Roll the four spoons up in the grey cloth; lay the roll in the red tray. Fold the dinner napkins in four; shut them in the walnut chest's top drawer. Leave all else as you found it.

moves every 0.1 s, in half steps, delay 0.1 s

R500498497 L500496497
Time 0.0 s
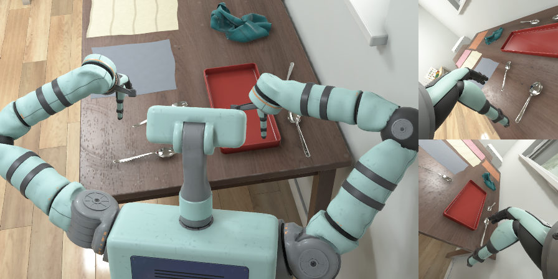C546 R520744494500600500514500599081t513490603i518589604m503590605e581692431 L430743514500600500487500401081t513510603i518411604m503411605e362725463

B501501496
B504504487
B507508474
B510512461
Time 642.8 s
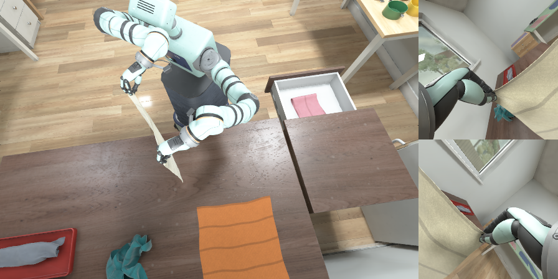C567 R417649362465590473429456445000t510531606i514541605m503542606e391630435 L451649297461590480579544542000t513466605i514458605m504462605e526666355

B518534434
B517532440
Rm501493496 B515529446
B513525452
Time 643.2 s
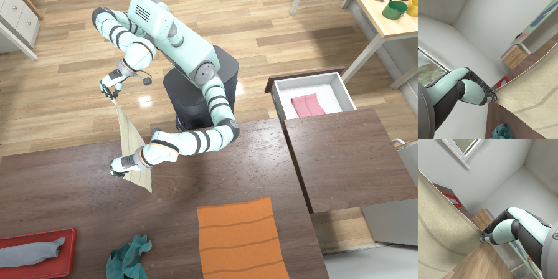C567 R400649358460590481419456461000t511531606i514541605m503542606e390629435 L421649288458590488586544525000t513466605i514458605m504462605e505666329

B510521460
B508517468
B506512477
B504508485
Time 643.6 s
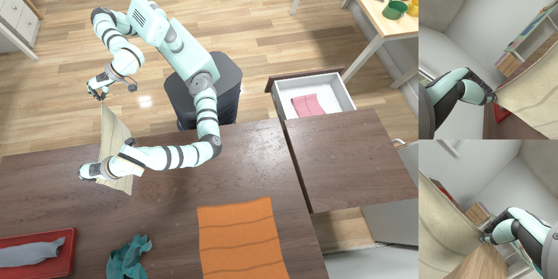C567 R390649358458590486415456471000t511532606i514541605m503541606e390629436 L401649285456590494589544514000t513466605i514458605m504462605e490666315

hold
hold
hold
hold
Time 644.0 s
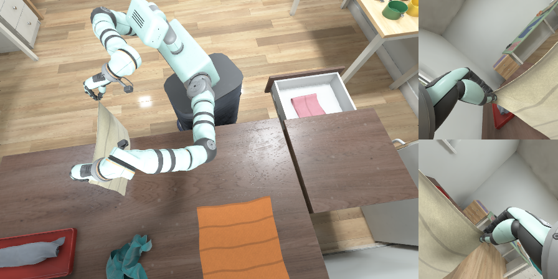C567 R387649358458590487414456474000t511532606i514541605m503541606e390629436 L397649285456590495589544511000t513466605i514458605m504462605e487666313

hold
hold
hold
hold
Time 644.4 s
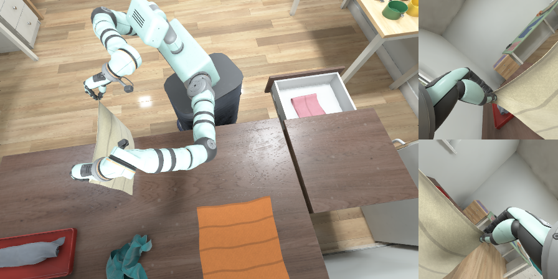C567 R387649358458590487414456473000t511532606i514541605m503541606e390630435 L397649285456590495589544511000t513466605i514458605m504462605e487666313

hold
L501496504
hold
hold
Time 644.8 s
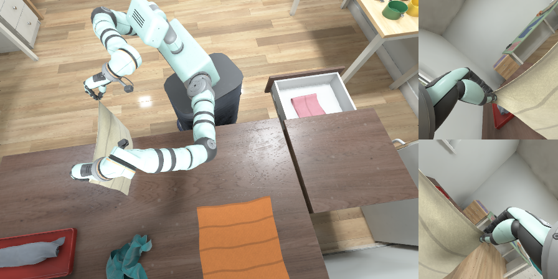C567 R388649358458590487414456474000t511532606i514541605m503541606e390629435 L397649285456590495589544511000t513466605i514458605m504462605e487666313

hold
hold
hold
hold
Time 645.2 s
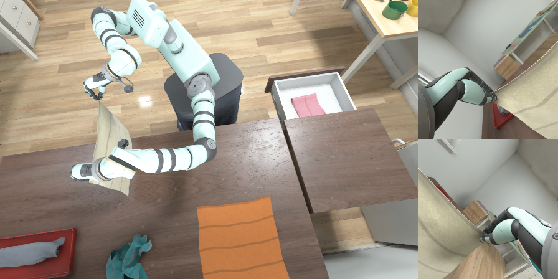C567 R388649358458590487414456473000t511532606i514541605m503541606e390629435 L397649285456590495589544511000t513466605i514458605m504462605e487666313

hold
hold
hold
hold
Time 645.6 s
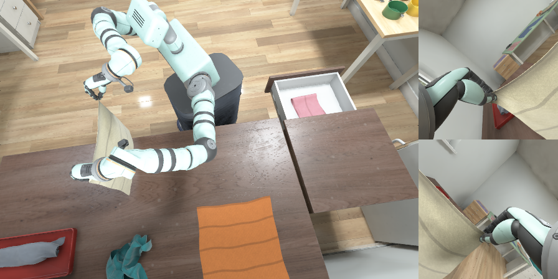C567 R388649358458590487414456474000t511532606i514541605m503541606e390629435 L397649285456590495589544511000t513466605i514458605m504462605e487666313

hold
hold
hold
hold
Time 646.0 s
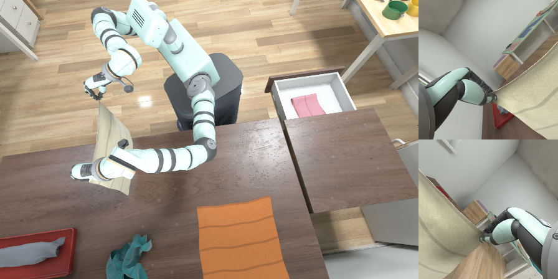C567 R388649358458590487414456474000t511532606i514541605m503541606e390629435 L397649285456590495589544511000t513466605i514458605m504462605e487666313

hold
hold
R503502503 L503500503
R503506503 L503504503
R504512502 L504510502
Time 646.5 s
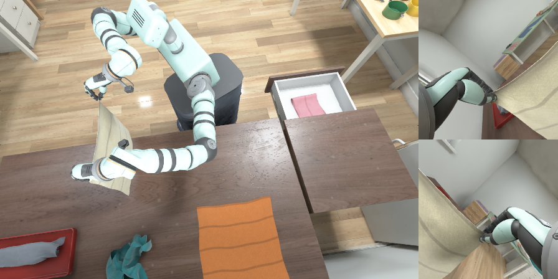C567 R388650358458590487414456474000t511532606i514541605m503541606e390630435 L397650285456590495589544511000t513466605i514458605m504462605e487667313

R504516502 L506518501
R501520502 L503522500500498500500
R496522501499498498500 L498522501
R487522500 L490520500
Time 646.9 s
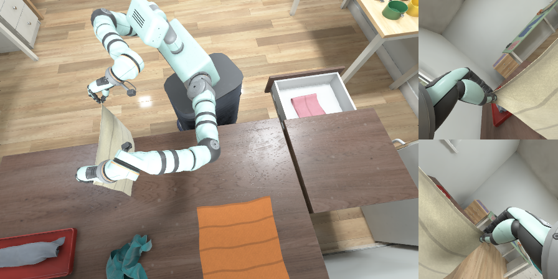C567 R388655357458590487414456473000t511532606i514541605m503541606e389630435 L397655284456590494589544512000t513466605i514458605m504462605e490668313

R482520500 L482518500
R476518499 L476516499
R473516499 L473516499
R473514502 L473516499
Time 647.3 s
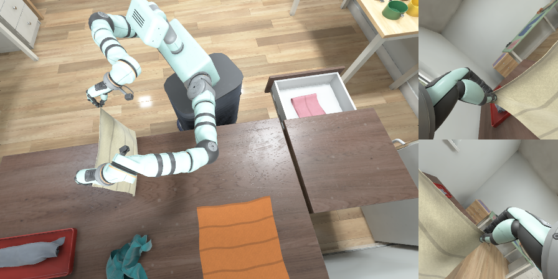C567 R383660356459590486414456473000t511532606i514541605m503541606e385634435 L393659283456590494589544512000t513466605i514458605m504462605e489670312

R473516502 L474516500
R473518499e475532492 L473516502
R473522499 L472518500
R472522500 L472522497
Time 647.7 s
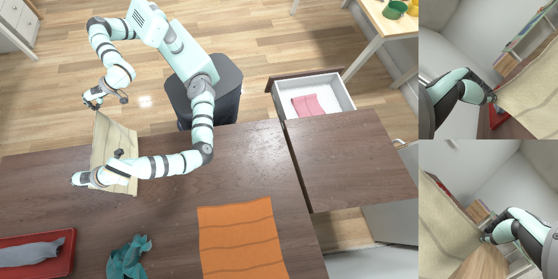C567 R377664356459590486414456473000t511532606i514541605m503541606e380638434 L387664283456590494589544512000t513466605i514458605m504462605e484673312

R472522500 L473522499
R472522500 L473520502
R474522500 L472520500
R473522499 L473522499
